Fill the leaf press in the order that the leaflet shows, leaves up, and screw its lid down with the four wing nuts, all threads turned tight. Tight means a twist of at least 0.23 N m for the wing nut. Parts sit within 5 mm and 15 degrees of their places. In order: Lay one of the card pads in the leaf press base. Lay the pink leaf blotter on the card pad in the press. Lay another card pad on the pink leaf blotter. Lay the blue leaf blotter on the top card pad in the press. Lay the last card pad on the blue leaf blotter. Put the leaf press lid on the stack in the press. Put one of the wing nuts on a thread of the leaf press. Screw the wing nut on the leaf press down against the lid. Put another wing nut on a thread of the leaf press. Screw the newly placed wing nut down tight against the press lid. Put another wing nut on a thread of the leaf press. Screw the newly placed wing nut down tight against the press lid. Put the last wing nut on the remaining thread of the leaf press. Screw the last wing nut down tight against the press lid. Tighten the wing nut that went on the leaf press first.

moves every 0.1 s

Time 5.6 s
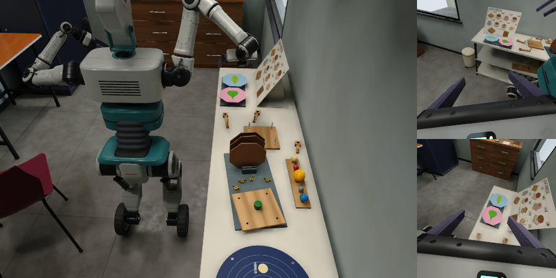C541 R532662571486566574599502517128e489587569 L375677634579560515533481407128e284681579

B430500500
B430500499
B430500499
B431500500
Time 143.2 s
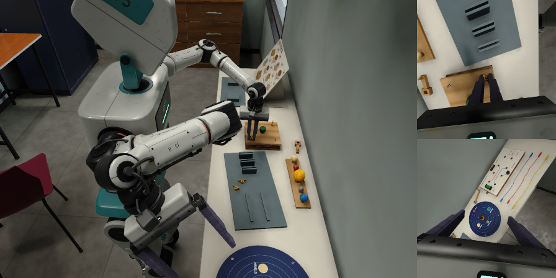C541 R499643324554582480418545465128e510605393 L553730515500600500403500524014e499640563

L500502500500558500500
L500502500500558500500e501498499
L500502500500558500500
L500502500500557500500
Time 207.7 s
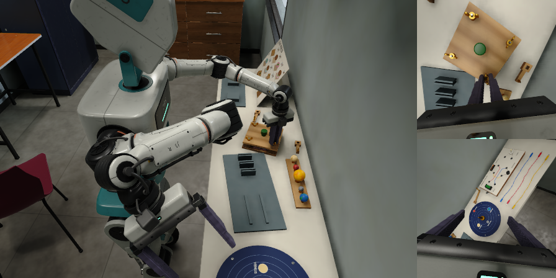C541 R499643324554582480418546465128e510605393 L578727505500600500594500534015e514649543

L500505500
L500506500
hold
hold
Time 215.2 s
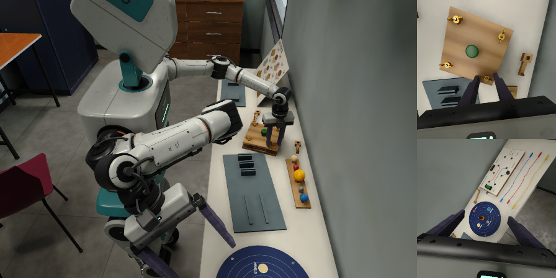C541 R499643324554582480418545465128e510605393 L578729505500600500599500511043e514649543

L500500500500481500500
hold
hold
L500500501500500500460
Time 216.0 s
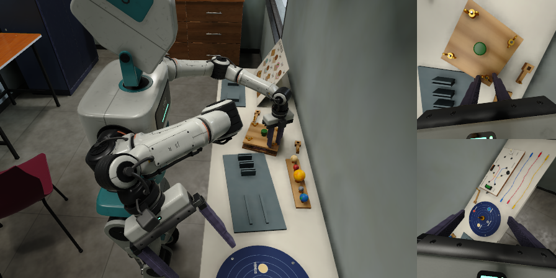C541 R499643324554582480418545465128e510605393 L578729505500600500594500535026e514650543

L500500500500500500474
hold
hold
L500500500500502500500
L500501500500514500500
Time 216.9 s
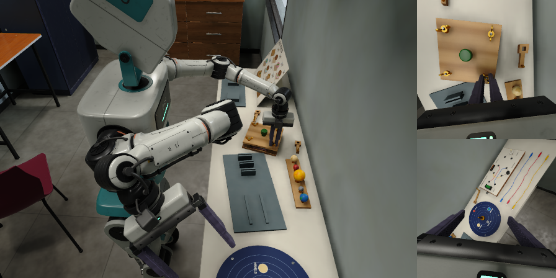C541 R499643324554582480418546465128e510605393 L578729505500600500597500478014e514649542

L500502500500554500500
L501502500500554500500e502495499
L501502500500555500500
L501502500500555500500
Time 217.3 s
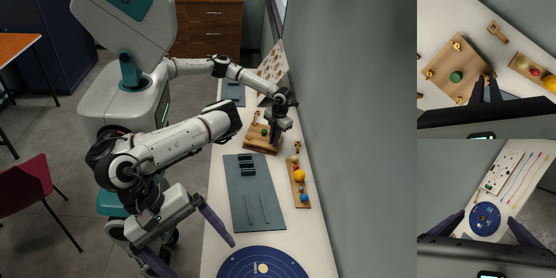C541 R499643324554582480418546465128e510605393 L578729505500600500550500413014e514647542

L500502500500554500500
L500502500500554500500
L501502500500554500500
L501502499500554500500
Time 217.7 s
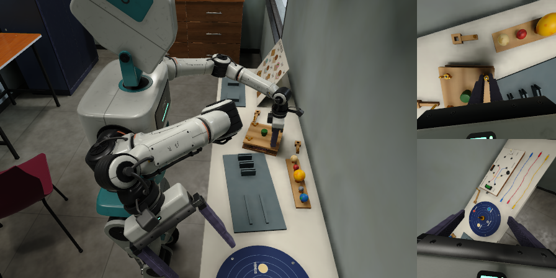C541 R499643324554582480418546465128e510605393 L578729505500600500471500404014e515647543

L500502499500554500500
L500502499500554500500
L500502499500554500500
L500502499500555500500
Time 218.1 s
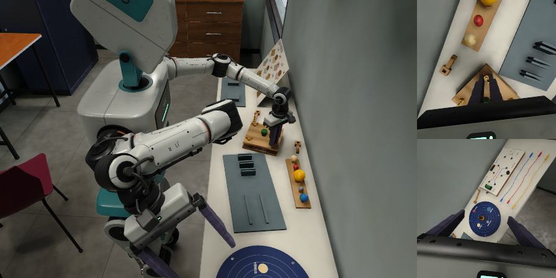C541 R499643324554582480418546465128e510605393 L578730505500600500410500456014e515647542

L500502499500555500500
L499502498500554500500
L499502498500554500500
L499502499500554500500
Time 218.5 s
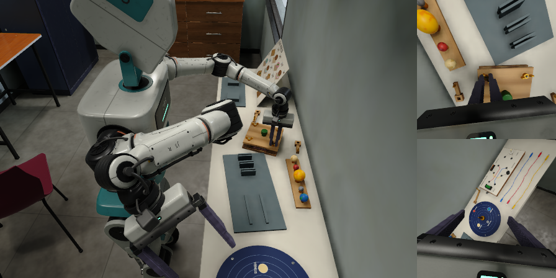C541 R499643324554582480418545465128e510605393 L578730505500600500403500526014e515646542

L499502499500554500500
L499502499500555500500
L499502500500555500500
L499502500500554501500
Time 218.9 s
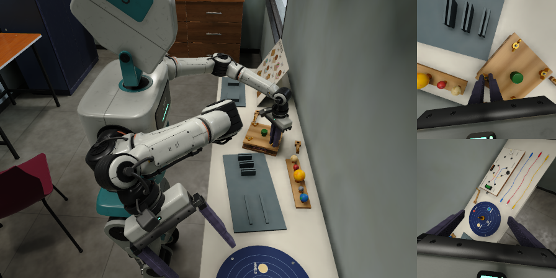C541 R499643324554582480418545465128e510605393 L578730505501600500463500593014e515646542

L499502500500552501500
L499502500500545500500
L499501500500535500500
L499501501500520500500
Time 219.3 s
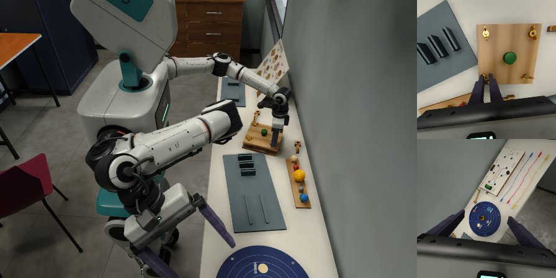C541 R499643324554582480418545465128e510605393 L578730505500600500524500597014e515646542

hold
hold
hold
L499501501501500500529
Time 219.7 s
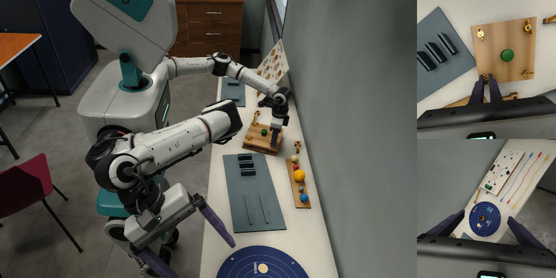C541 R499643324554582480418545465128e510605393 L578730505500600500535500594014e515645542

hold
hold
L500501500
hold
hold
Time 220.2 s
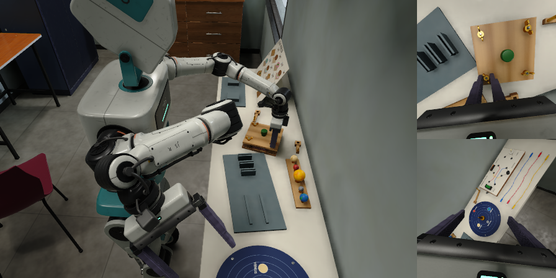C541 R499643324554582480418545465128e510605393 L578730505500600500535500594032e515645542

hold
hold
L500499500500492500500
L500499500500478500500
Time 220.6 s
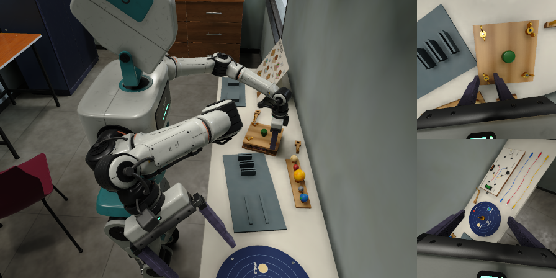C541 R499643324554582480418545465128e510605393 L578730505500600500526500597043e515646542

L500500500500463500500e500498500
L500500499499451500500
L500499499499445500500
L500500500500443500500
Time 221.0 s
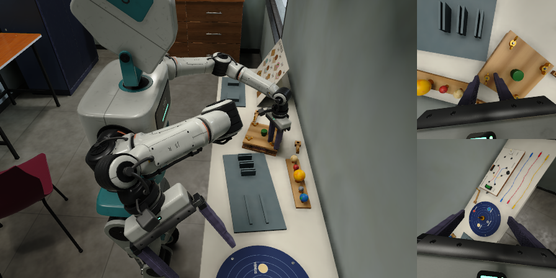C541 R499643324554582480418545465128e510605393 L578730505500600500453500588043e515645542

L500500500500442500500
L500500500500442500500
L500500500500443500500
L500500500500443500500
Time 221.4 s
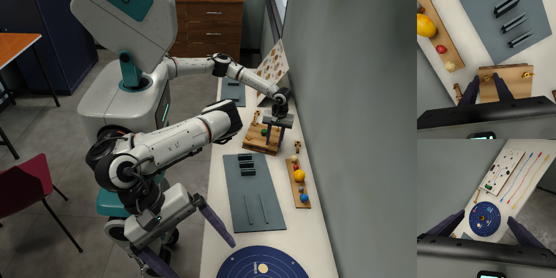C541 R499643324554582480418545465128e510605393 L578730505500600500402500520043e515646542

L500500500500442500500
L500500500500442500500
L500500499500443500500e500498500
L500500500500443500500
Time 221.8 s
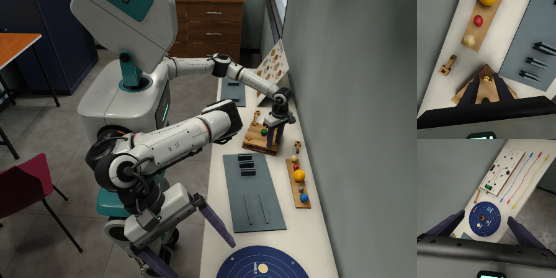C541 R499643324554582480418545465128e510604393 L578730505500600500416500446043e515647542

L500500500500442500500
L500500500500442500500
L500500500500443500500
L500500500500443500500
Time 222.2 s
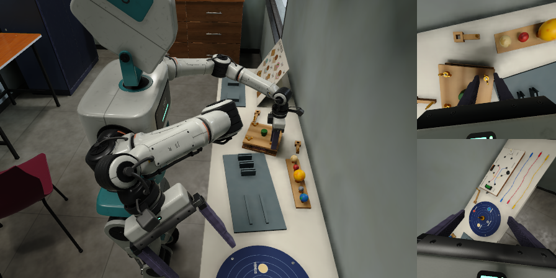C541 R499643324554582480418545465128e510604393 L578730505500600499487499401043e515647542

L500500500501442500500
L500500500501442500500
L500500500500443500500
L500500500500443500500
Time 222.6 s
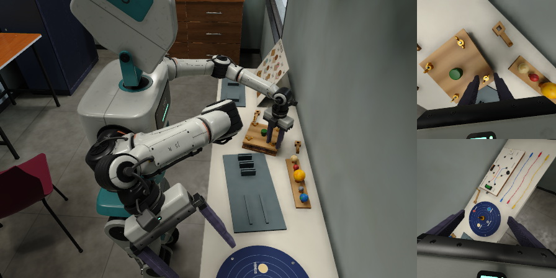C541 R499643324554582480418545465128e510604393 L578730505500600500576500435043e514648542

L500500500500442500500
L500500500500442500500
L500500500501442500500
L500500500501443500500
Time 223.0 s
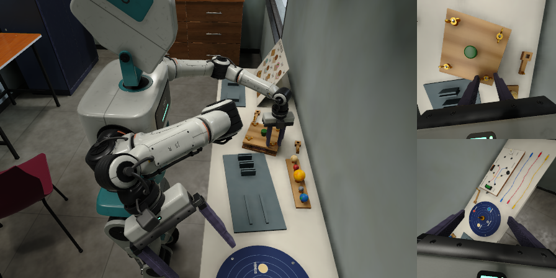C541 R499643324554582480418545465128e510604393 L578730505500600500599500517043e514649542

L500500500500448500500e499500501
L500500500500457500500
L500500500500471500500
L500500500500487500500
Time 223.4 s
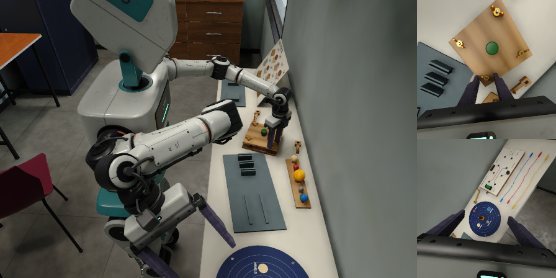C541 R499643324554582480418545465128e510605393 L578730505500600500575500566043e514650542

hold
L500500500
hold
L500500500500500500460
L500500500500500500460
L500500500500500500460
hold
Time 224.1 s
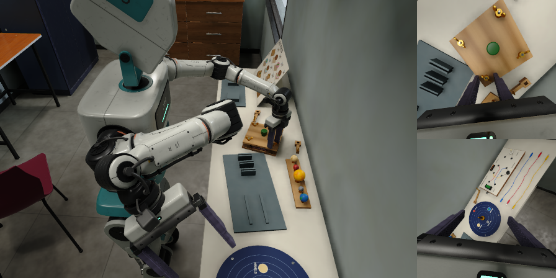C541 R499643324554582480418545465128e510605393 L578730505500600500574500567037e514650542

hold
L500500500500500500472
hold
hold
L500501500500508500500
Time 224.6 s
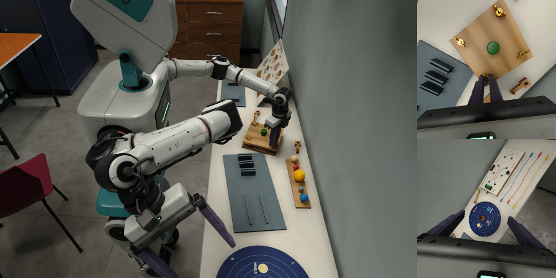C541 R499643324554582480418545465128e510605393 L578730505500600500574500567014e514650542

L500502500500522500500
L500502500500537500500
L500502500500549500500
L501502500500556500500
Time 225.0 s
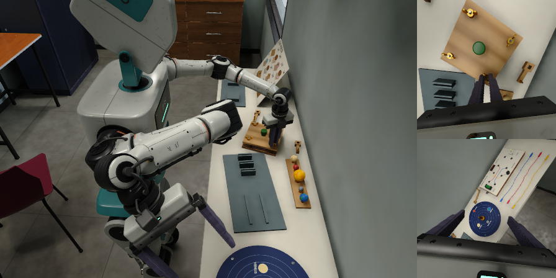C541 R499643324554582480418546465128e510605393 L578730505500600500598500521014e514649542

L501502500500558500500
L500502500500558500500
L500502500500558500500
L501502500500558500500
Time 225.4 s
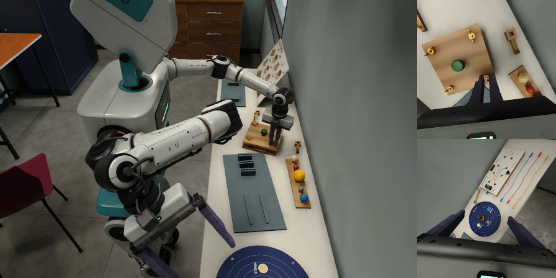C541 R499643324554582480418546465128e510605393 L578730505500600500579500439014e514649542

L501502500500558500500
L501502500500558500500
L500502500500558500500
L500502499500558500500
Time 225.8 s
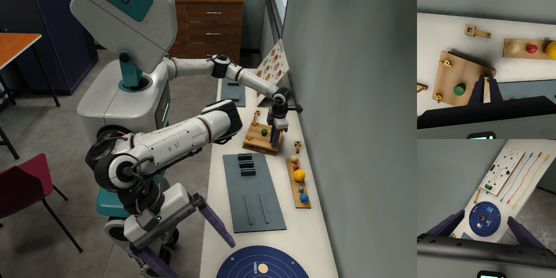C541 R499643324554582480418546465128e510605393 L578730505500600500503500400014e514648543

L500502499500558501500
L500502499500559501500
L500502499500559500500
L500502499500558500500e501496500
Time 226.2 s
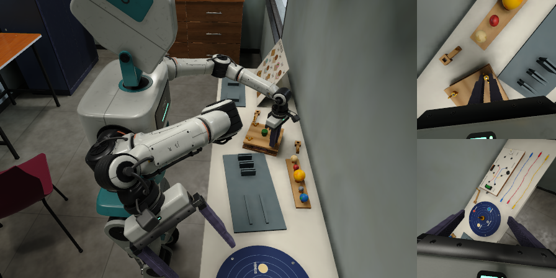C541 R499643324554582480418546465128e510605393 L578730505500600500425500434014e515647542

L500502499500558500500
L499502499500558501500
L499502499500558501500
L499502499500558501500
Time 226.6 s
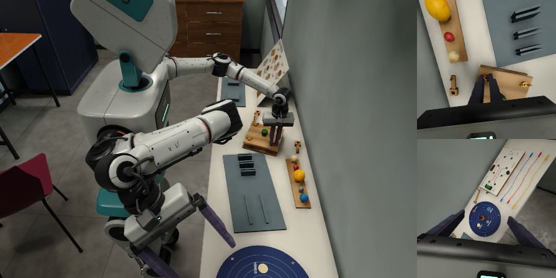C541 R499643324554582480418545465128e510605393 L578730505501600500401501515014e515646542

L498502499500558501500
L498502499500558501500
L498502500500558501500
L498502500500559501500
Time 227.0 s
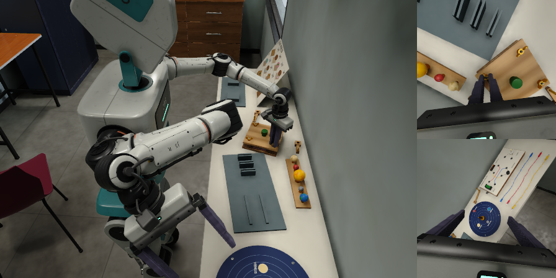C541 R499643324554582480418545465128e510605393 L578730505501600500448501586014e515646542

L498502500500559501500
L498502501501553500500
L499501501501543500500
L499501501501529501500
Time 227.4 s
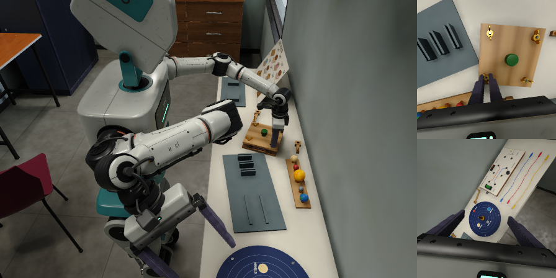C541 R499643324554582480418545465128e510605393 L578730504501600500524500597014e515645542

L499501501500513501500
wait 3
L500501501500500500529
hold
hold
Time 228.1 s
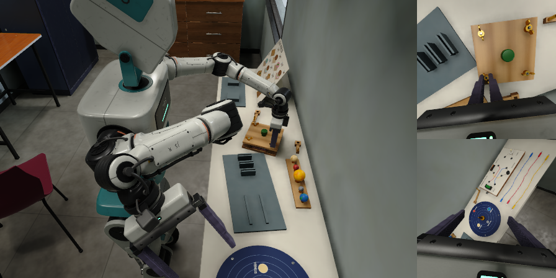C541 R499643324554582480418546465128e510605393 L578730505500600500535500594014e515645542

hold
hold
hold
hold
hold
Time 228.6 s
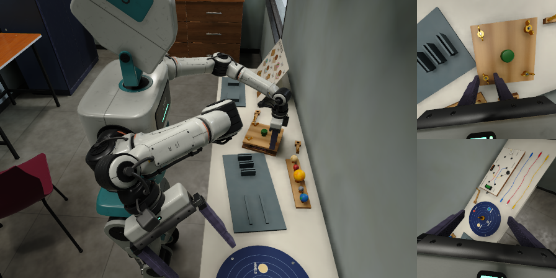C541 R499643324554582480418545465128e510605393 L578730505500600500535500594043e515645542

L500499499500492500500
L500499499500478500500
L500500499500465500500
L499500500500453500500
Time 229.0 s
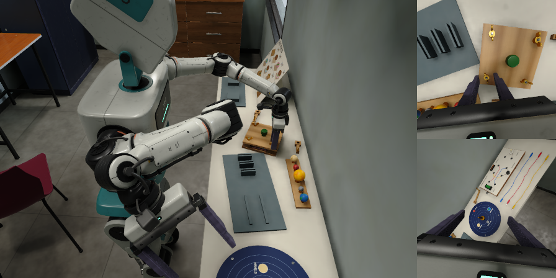C541 R499643324554582480418545465128e510605393 L578730504500600500505500600043e515646542

L499500500500446500500
L499500500500444500500e501498500
L500500500500444500500
L500499500500444500500
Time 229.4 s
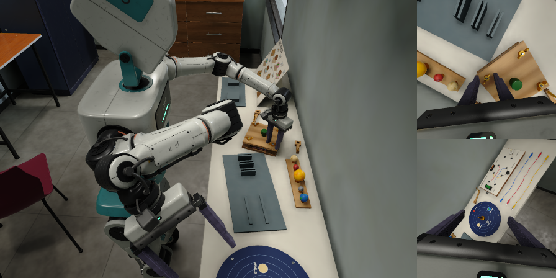C541 R499643324554582480418545465128e510605393 L578730504500600500429500571043e515645543

L500500500500444500500
L500501500500445500500
L500500500500445500500
L500500500500444500500
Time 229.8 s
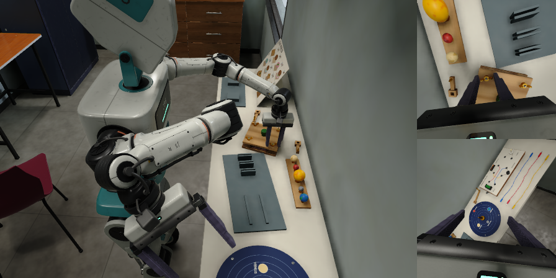C541 R500643324554582480418545465128e510605393 L578730504500600500400500494043e515646542

L500500500500449500500
L500500500500458500500
L500500500500472499500
L500500500500488499500
